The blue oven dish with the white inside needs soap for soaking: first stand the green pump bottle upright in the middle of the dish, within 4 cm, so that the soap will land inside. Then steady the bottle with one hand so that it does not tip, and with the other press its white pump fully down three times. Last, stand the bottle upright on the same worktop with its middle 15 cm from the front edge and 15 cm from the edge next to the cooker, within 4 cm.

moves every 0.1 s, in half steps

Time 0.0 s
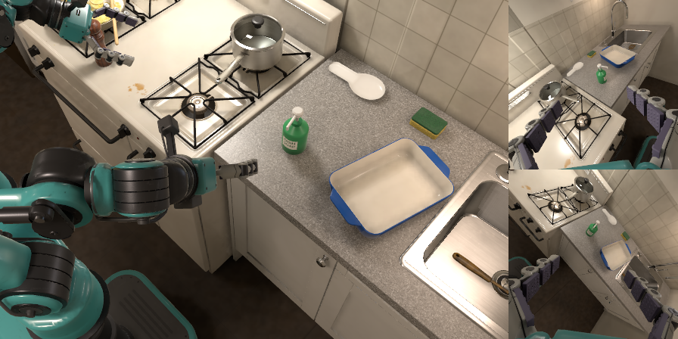C557 R485678366533573560594469486116e358630322 L429697466585551508507504400116e336617377

R498498498 L498498498
R498502498 L498502498
R498512498e500516500 L498512498e500516502
R498530498e500532500 L498528498e500534500
R498548498e500548500 L498548498e500548502
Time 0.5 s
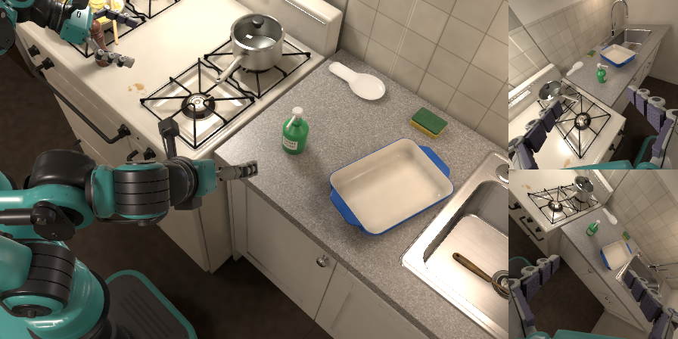C557 R485680366533573560594469486116e358632322 L429699466585551508507504400116e336619378

R500562498e502554500 L500562498e503554508
R500564498e502556500 L500564498e505556510
R500560498e500556500 L500558498e502556504
R498554498e500556500 L498554498e500556500
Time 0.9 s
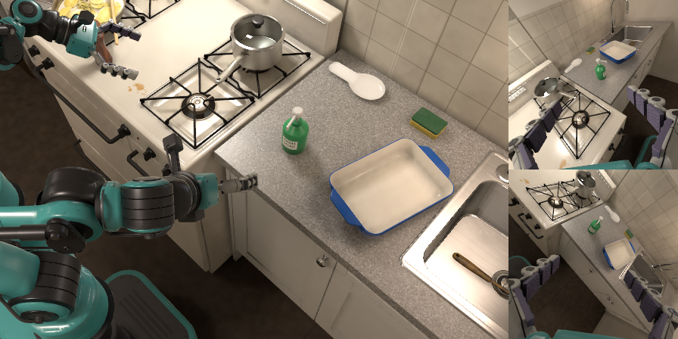C557 R485691366533573560594469486116e358641322 L429710466585551508507504400116e337628379

R498550496e500556500 L498550496e500556498
R498552496e500556500 L498552496e500556500
R498554498e500556500 L498554498e500556500
R498552498e500556500 L498552498e500556500
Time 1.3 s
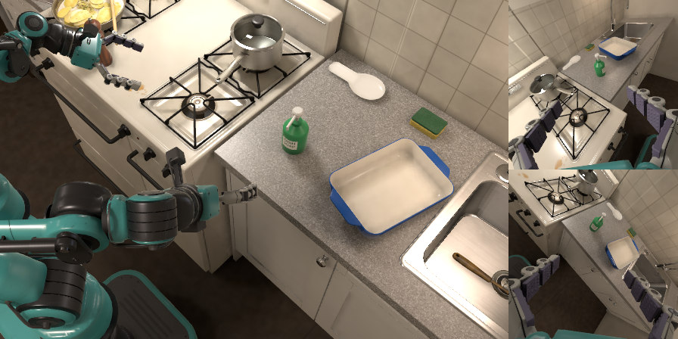C557 R485700366533573560594469486116e358650322 L429719466585551508507504400116e337637379

R498542498e500556500 L498542498e497556494
R498526498e500542500 L498526498e495544490
hold
hold
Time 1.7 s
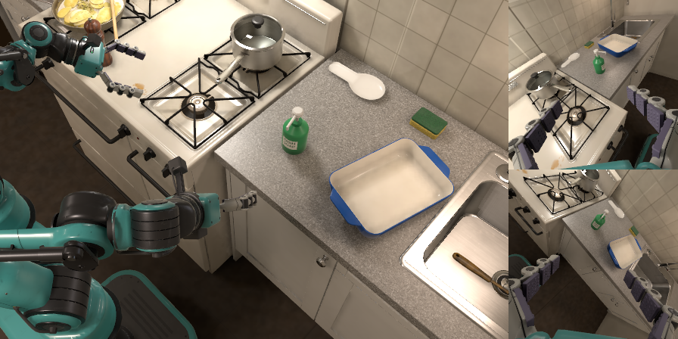C557 R485706366533573560594469486116e358657322 L429725466585551508507504400116e336645377

hold
R507506513
R515516531502502502500
R528530559506504503500
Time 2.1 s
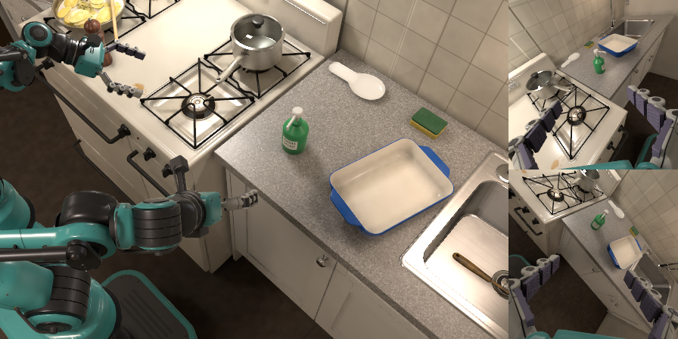C557 R486707368533573560594470485116e359657320 L429725466585551508507504400116e336645377

R539542580511506507500
R549550600515506508500
R551556607515508508500
R554558611517508508500
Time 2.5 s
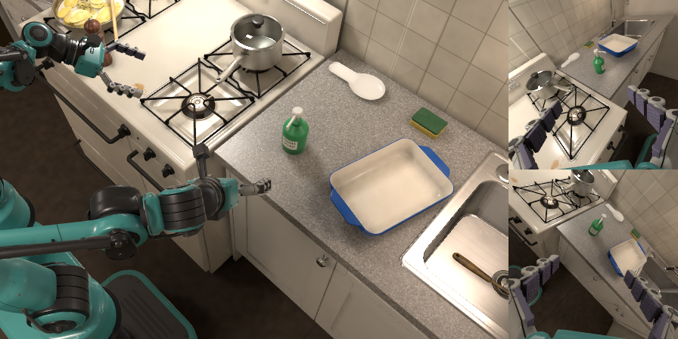C557 R494714383532570564595475480116e372651316 L429725466585551508507504400116e336645377

R552558611517508510500
R552558611517508510500 L498496498
R552560609517510510500
R552560609517510510500
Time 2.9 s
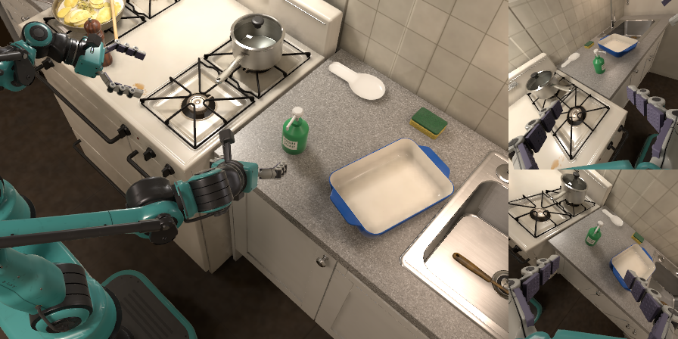C557 R502725401531566568595482474116e392645319 L429725466585551508507504400116e336645377

R552562609517510510500
R552562609517508510500
R552564609517508510500
R551566607517508510500
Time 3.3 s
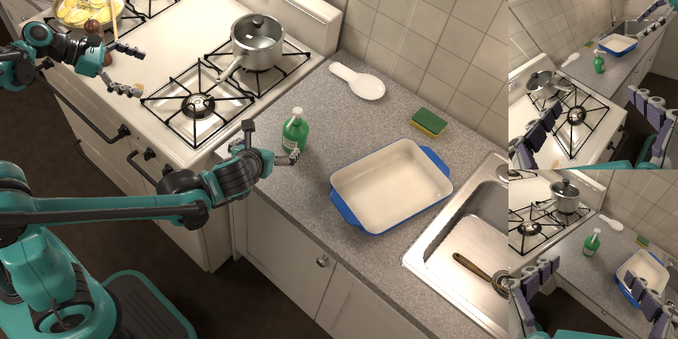C557 R511735419531561573594491468116e413645329 L429725466585551508507504400116e336645377

R549568605515508510500
R547570602513508509500
R544570596511506507500
R536560579
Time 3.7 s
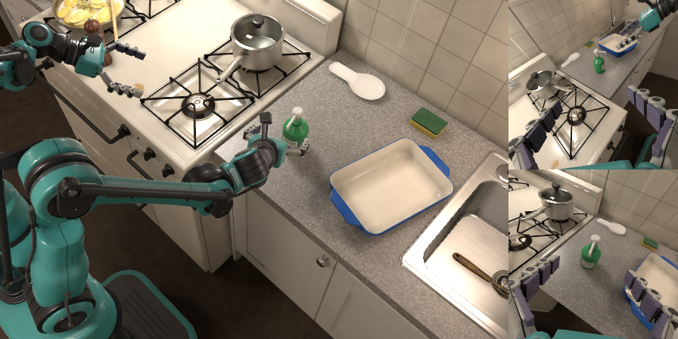C557 R519747436531557576593498463116e431650342 L429725466585551508507504400116e336645377

R526548558504502502500
R515528533
hold
hold
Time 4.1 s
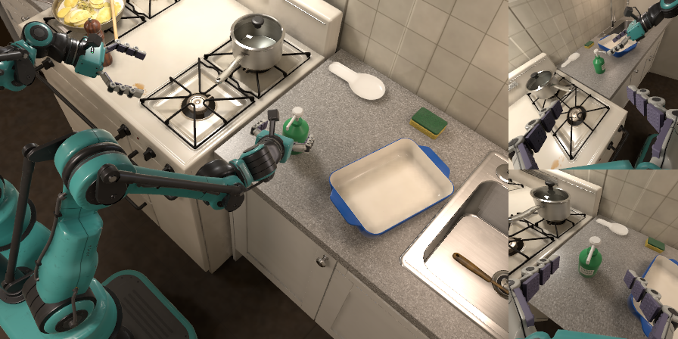C557 R522753444531556577593500462116e439655349 L429725466585551508507504400116e336645377

hold
hold
hold
hold
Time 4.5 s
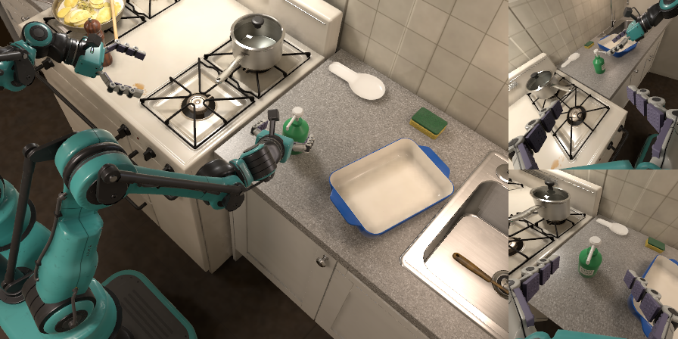C557 R522754444531556577593500462116e439655349 L429725466585551508507504400116e336645377

R498494498
R498492496
hold
hold
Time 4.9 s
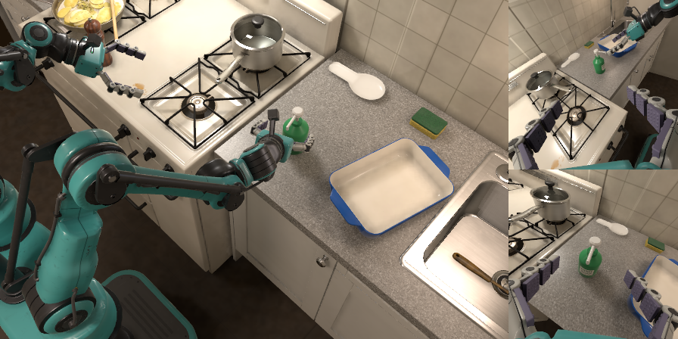C557 R522753444531556577593500462116e439655349 L429725466585551508507504400116e336645377

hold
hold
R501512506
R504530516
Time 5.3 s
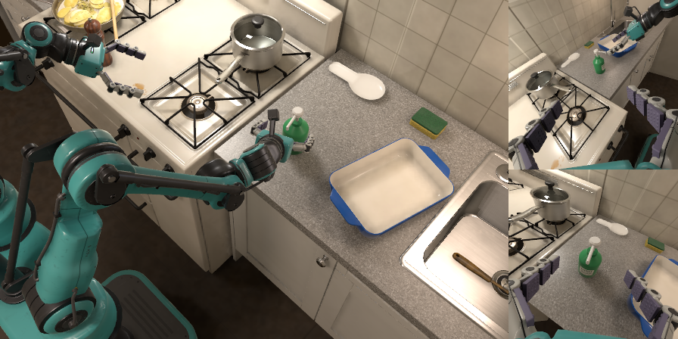C557 R522753444531556577593500462116e439655349 L429725466585551508507504400116e336645377

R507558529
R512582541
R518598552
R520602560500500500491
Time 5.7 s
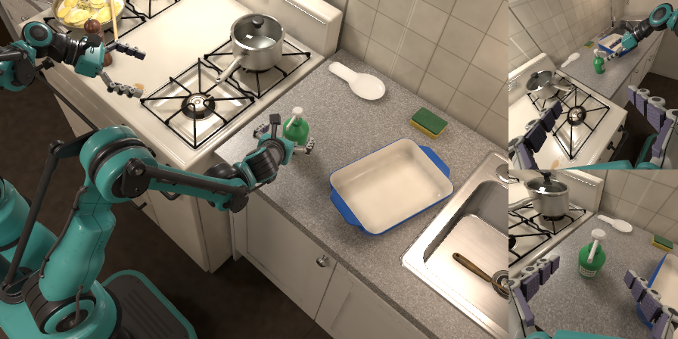C557 R524765450532555577593500462116e447662357 L429725466585551508507504400116e336645377

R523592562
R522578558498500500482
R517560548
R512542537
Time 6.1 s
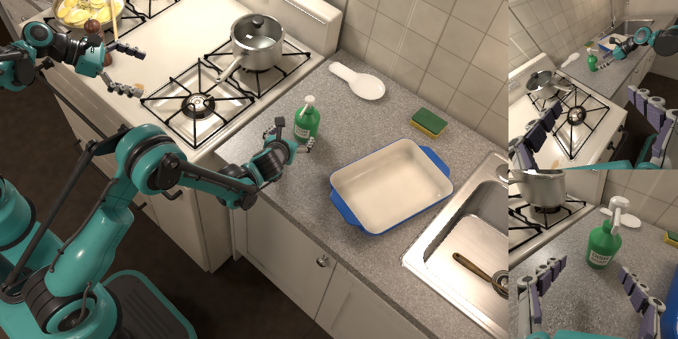C557 R528778459531555577593500462098e455674367 L429725466585551508507504400116e336645377

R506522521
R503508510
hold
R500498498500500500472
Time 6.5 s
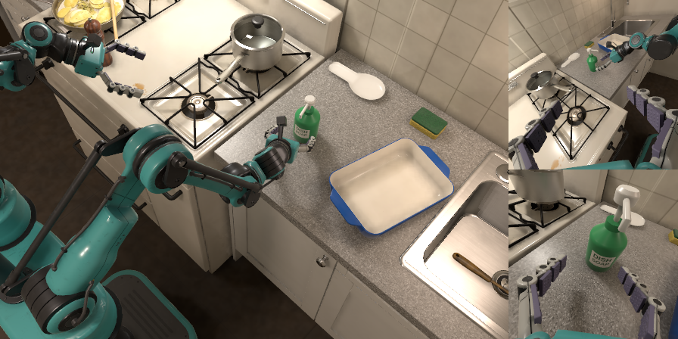C557 R529783463531556577593500462098e457677369 L429725466585551508507504400116e336645377

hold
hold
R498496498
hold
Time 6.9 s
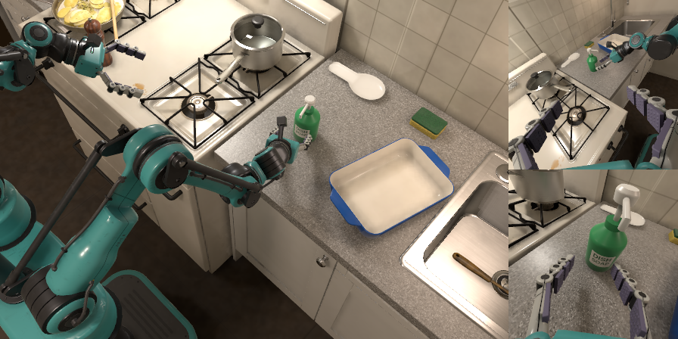C557 R529783463531556577593500462069e457677369 L429725466585551508507504400116e336645377

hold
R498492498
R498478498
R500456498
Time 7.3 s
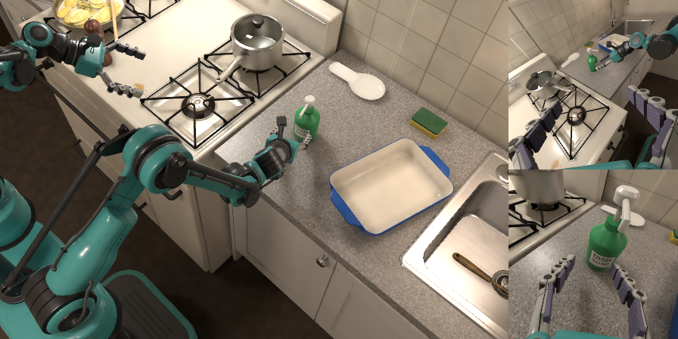C557 R529782463531556577593500462070e457677369 L429725466585551508507504400116e336645377

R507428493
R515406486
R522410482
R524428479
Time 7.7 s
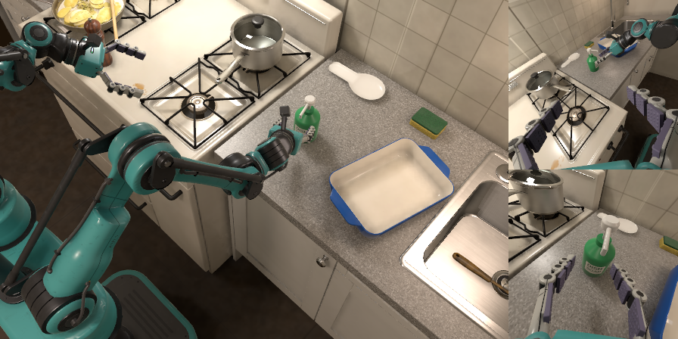C557 R531770461531556576593500462070e452670364 L429725466585551508507504400116e336645377

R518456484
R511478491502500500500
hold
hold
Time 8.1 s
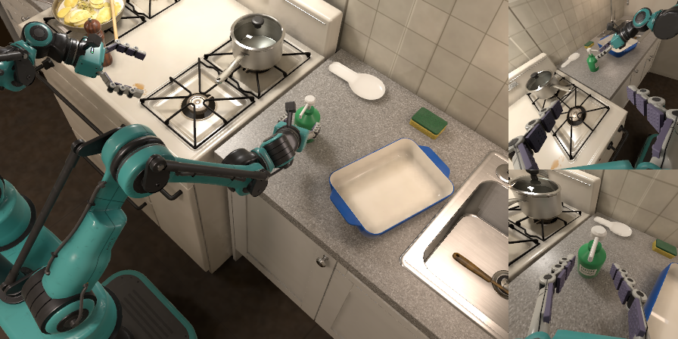C557 R534765460531556577593500463070e451667361 L429725466585551508507504400116e336645377

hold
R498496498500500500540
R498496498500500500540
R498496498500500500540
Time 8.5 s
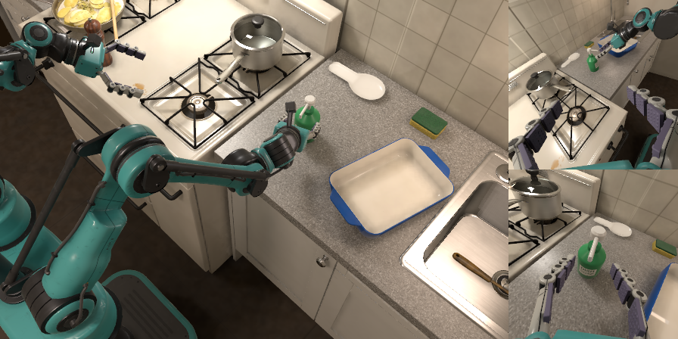C557 R534765460531556577593500462070e451667361 L429725466585551508507504400116e336645377

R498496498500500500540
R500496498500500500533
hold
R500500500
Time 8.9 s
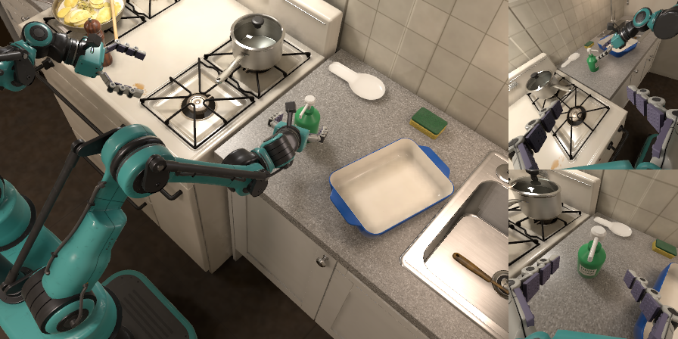C557 R534765460531556577593500462116e451667361 L429725466585551508507504400116e336645377

R503510510
R506524521502500500500
R512544539
R518562552504500498496
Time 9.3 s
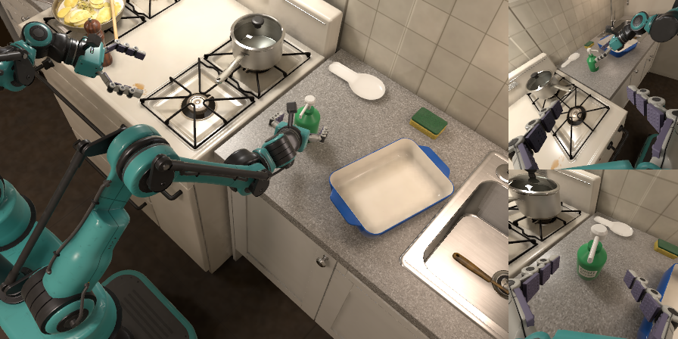C557 R535768462531556577593500462116e454671364 L429725466585551508507504400116e336645377

R518570556
R518566554502500498483
R515552543
R509538533
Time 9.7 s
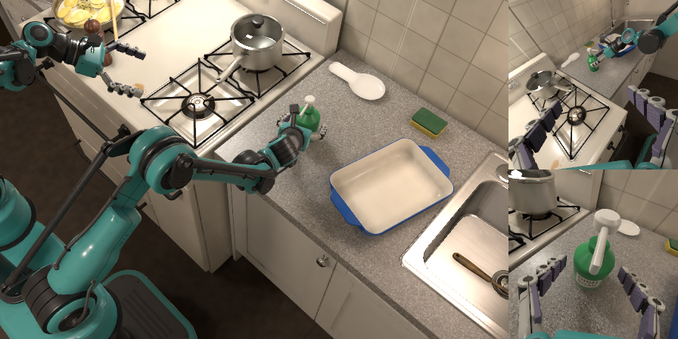C557 R538780472532554578593500463098e459681371 L429725466585551508507504400116e336645377

R504522518
R501510508
hold
R500496498500500500472
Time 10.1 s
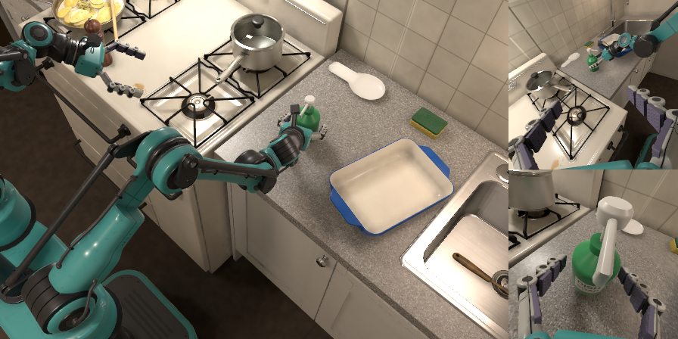C557 R539783474532554578593500462098e460685373 L429725466585551508507504400116e336645377

R498496498
hold
hold
hold
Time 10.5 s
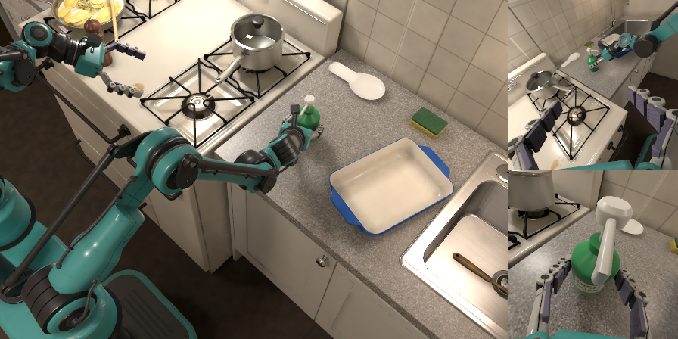C557 R539783474532554578593500462074e460685373 L429725466585551508507504400116e336645377

hold
R498494500500498500493
R498478500500498500504
R500456498
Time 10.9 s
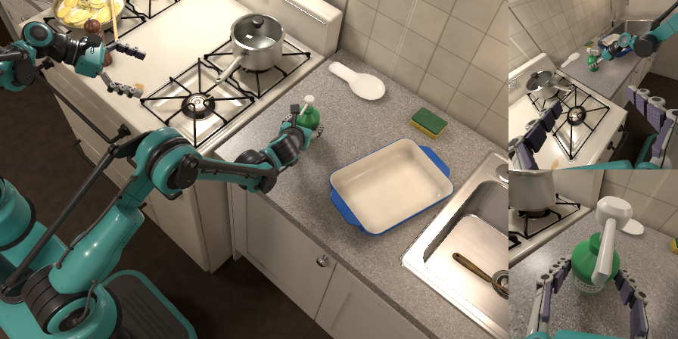C557 R539783474531554578593500463074e460684373 L429725466585551508507504400116e336645377

R507424489
R512402481
R517404474
R519424474
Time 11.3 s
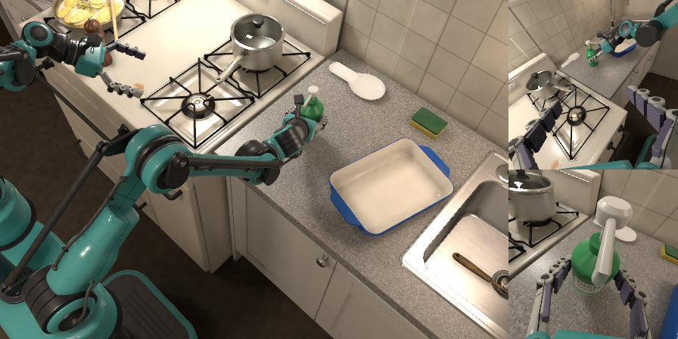C557 R540772473531555578593500463074e457677369 L429725466585551508507504400116e336645377

R514454482
R509476489
hold
hold
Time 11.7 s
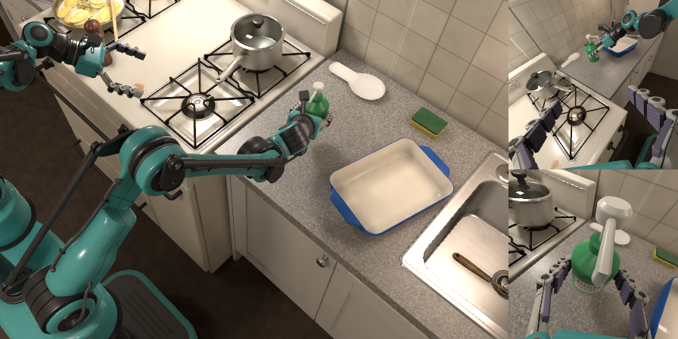C557 R543765470531555578593500463074e456674366 L429725466585551508507504400116e336645377

hold
hold
hold
R510488485 L515498492
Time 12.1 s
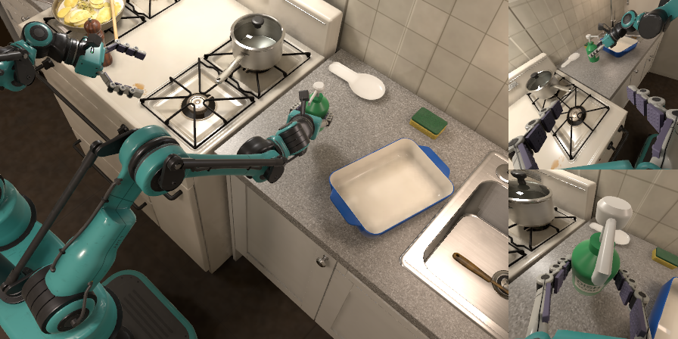C557 R543765470531554578593500463074e456674366 L429725466585551508507504400116e336645377

R525482469500498500500 L537500486500500500496
R550474442502494500500 L572504476500502498500
R568472423502490500500 L599506468500502496492
R585476405502486500500 L619508462
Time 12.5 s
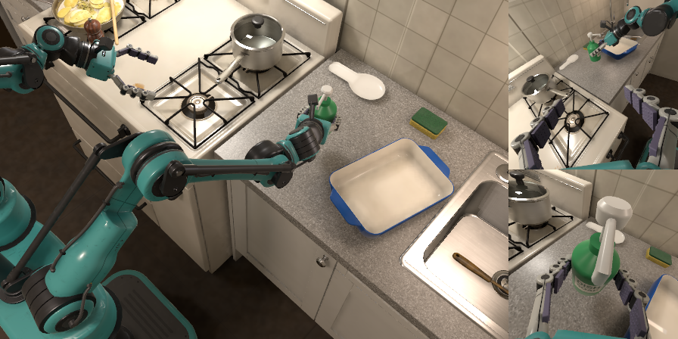C557 R549762463529554579594500466074e459674362 L439726464586551507506503400108e337644380

R592480398500484500500 L628508456499502494496
R594488396500484500500 L630510456
R594492396500484500500 L632508456499504494497
R594494396502484498500 L632510458497504494500
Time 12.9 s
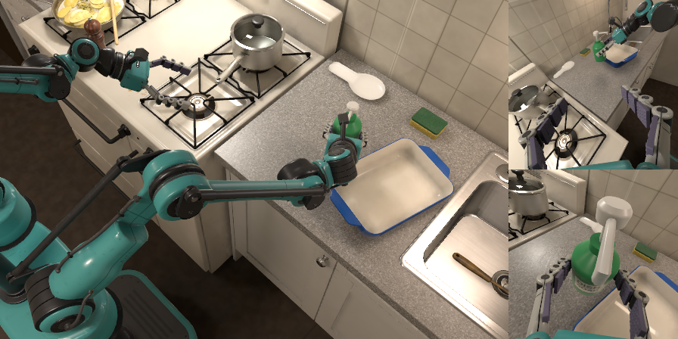C557 R564761447521555581597501475074e467678355 L460728457587549506506503400100e343644389

R593496394502484498500 L632508458497504494496
R594502396502484498500 L630510458497504494500
R590512398500486500500 L630508456499504494496
R581540409500488500500 L630508456499504494500
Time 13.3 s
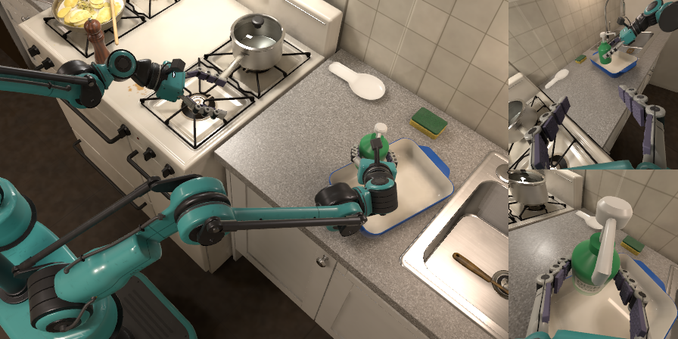C557 R580762430513554583599500484074e478689348 L482730451588547504503502400091e355646397

R566566423500490500500 L632508458499504494496
R543584447 L630510458497502494500
R523586469 L631510460497502494496
R507570487 L630508458497502494500
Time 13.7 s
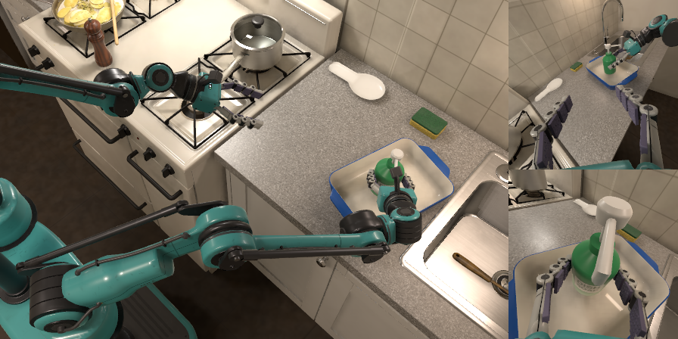C557 R590775420510554583599500488074e486705344 L504732444590544502502501400083e369650401

R500550496 L629508460499504494500
R496526498 L628508458499504494497
R496510500 L623508461499504494500
L603506467
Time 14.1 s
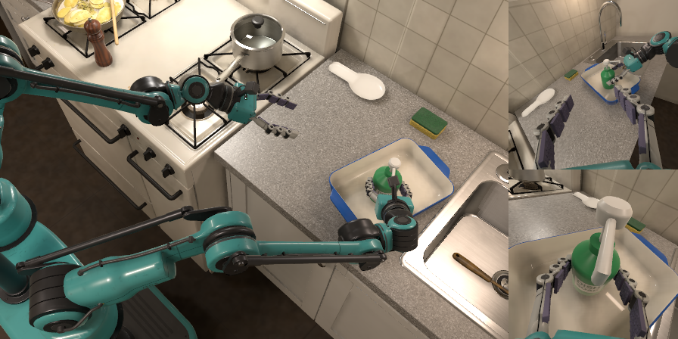C557 R590781420510554583599500488074e487709344 L526734438591542500500500400080e383657403

L578504476
L545500485
hold
L504496500
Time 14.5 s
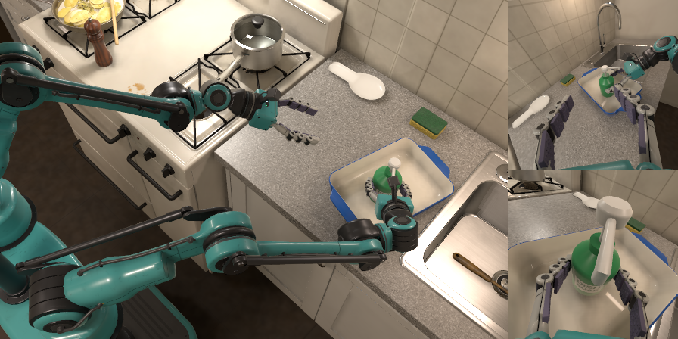C557 R590781420510554583599500488074e487709344 L536735435591541500499500400080e390662403

hold
hold
hold
hold
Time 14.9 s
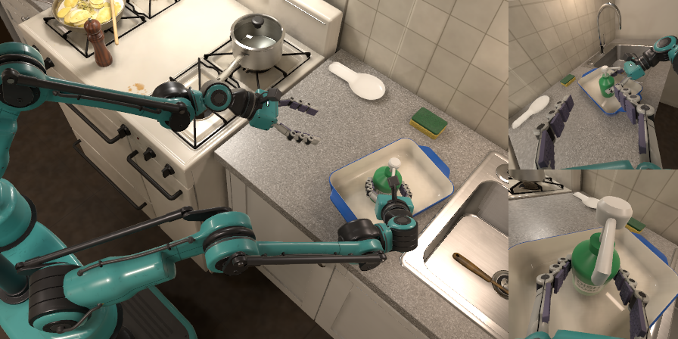C557 R590781420510554583599500488074e487709344 L536735435591541500499500400080e390662404

hold
L496494500
hold
hold
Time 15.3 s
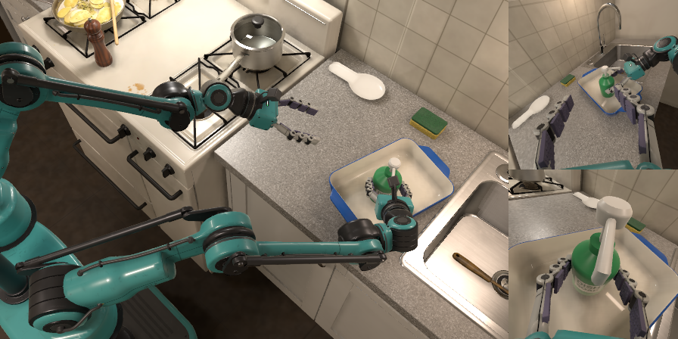C557 R590781420510554583599500488074e488709344 L536735435591541500499500400080e390662404

L496494500
hold
hold
hold
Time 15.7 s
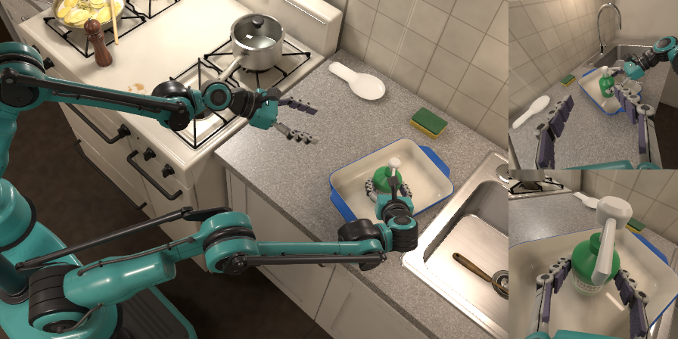C557 R590781420510554583599500488074e488709344 L536735435591541500499500400080e390662404

R498502500500500500518 L508498497500500500495
L521500492500500500477
L545502485
L562504479500500498471
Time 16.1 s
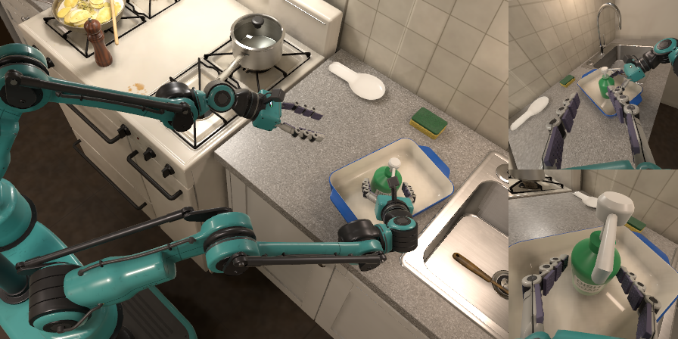C557 R591782420510554583599500488092e488710344 L539735434591541499499500400057e392663403

L578504474
R496494500 L587506471500500498466
R496494500 L593506470
L595506470500500500477
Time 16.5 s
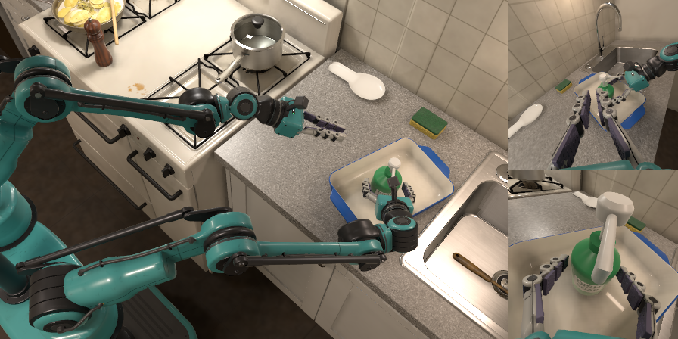C557 R590782420510554583599500488092e488710344 L553737430591541499499500400011e401671403

L597506468
L597506470
L595510468
L595514470
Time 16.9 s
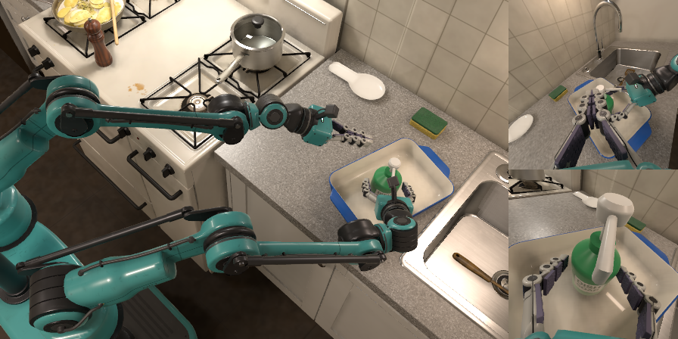C557 R590782420510554583599500488092e487709344 L568738425591541499499500400000e411683402

L590524473
R496496500500500500478 L584534475
L562542481
L541544488
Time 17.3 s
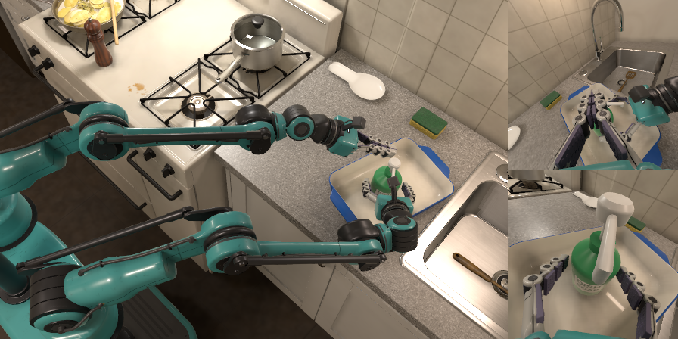C557 R590782420510554583599500488087e487709344 L585744421591541499499500400000e421702401

L521538494
R496494500500500500493 L510534497
L502532500
L498536500
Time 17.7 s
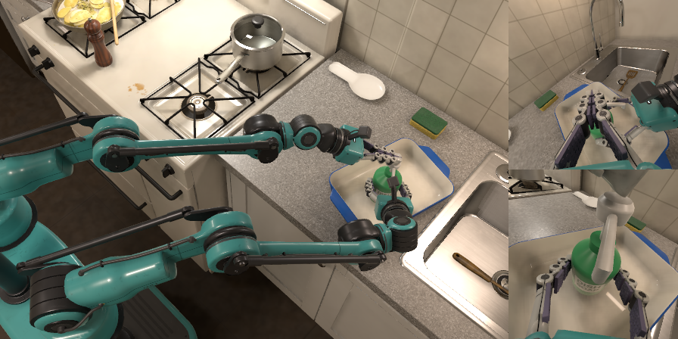C557 R590782420510554583599500488074e487709344 L588751420591541499499500400000e424711401

L496536500
L496538500
L496534500
R498494500
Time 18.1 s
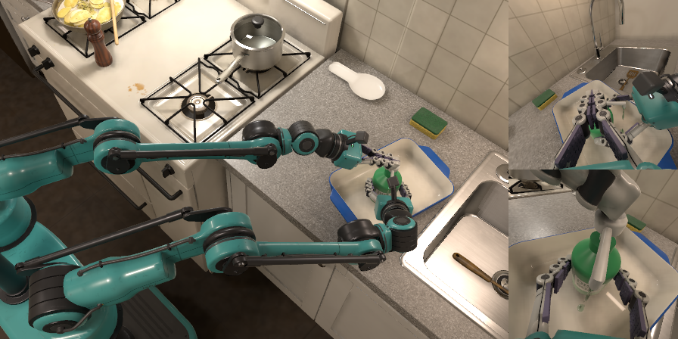C557 R590782420510554583599500488074e488710344 L588754420592539500499500400000e425713401

hold
hold
L498520500
hold
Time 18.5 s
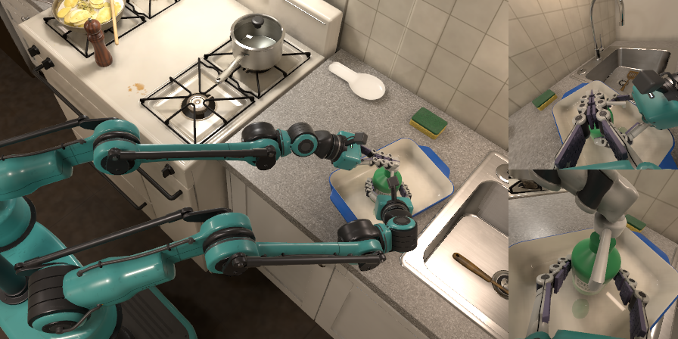C557 R590782420510554583599500488074e488710344 L588754420593537500500500400000e425713401

hold
hold
L498522500
hold
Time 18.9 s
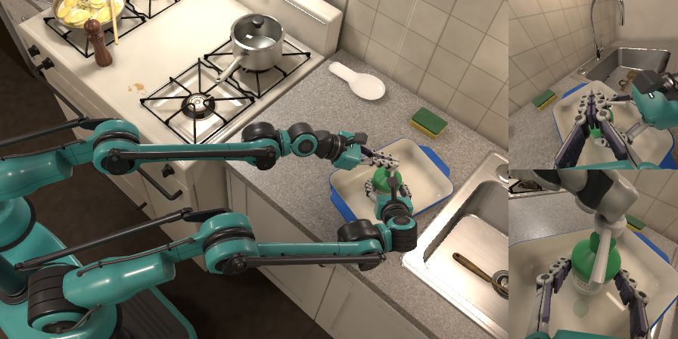C557 R590782420510554583599500488074e488710344 L588754420593537500500500400000e425713401

L498510500
L498494500
L498478500
L498468500
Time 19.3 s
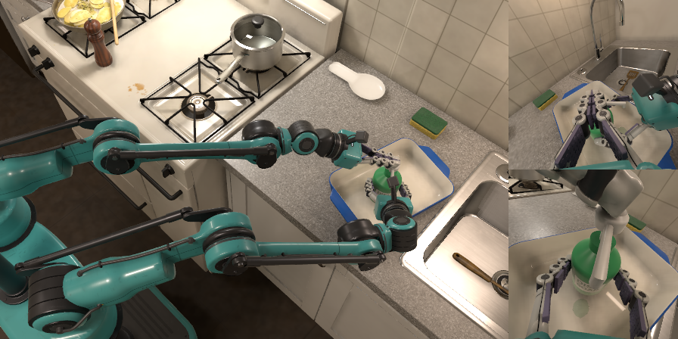C557 R590782420510555583599500488074e488710344 L588753420592538500500500400000e425713401

L496470500
L496480500
L494502501
L494524499
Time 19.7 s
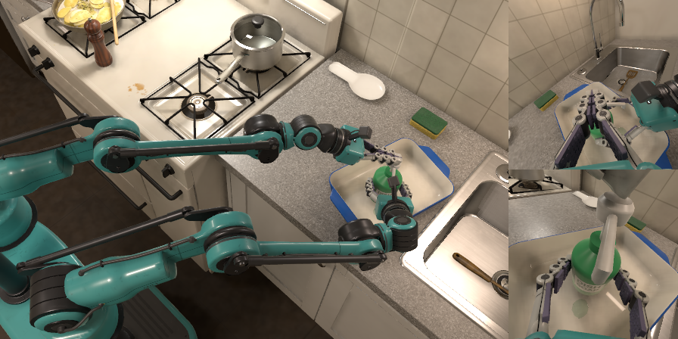C557 R591782420510554583599500488074e487709344 L588750420591541499499500400000e424711401

L494540501
L496544500
L496540500
L496530500
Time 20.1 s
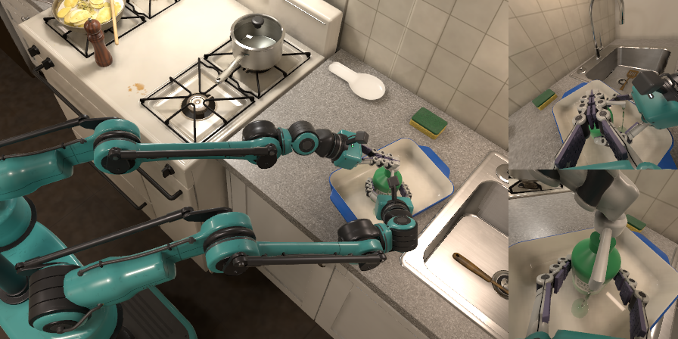C557 R590782420510554583599500488074e488710344 L588754420592538500500500400000e425713401

L498510500
L498494500
L498478500
L498468500
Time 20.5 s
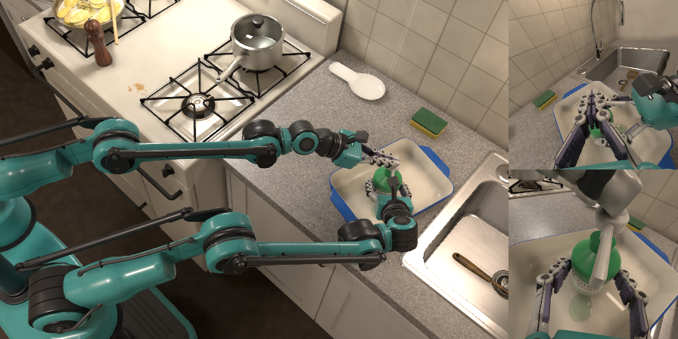C557 R590782420510554583599500488074e488710344 L588753420592539500500500400000e425712401

L498472500
hold
L496502500
L494524499
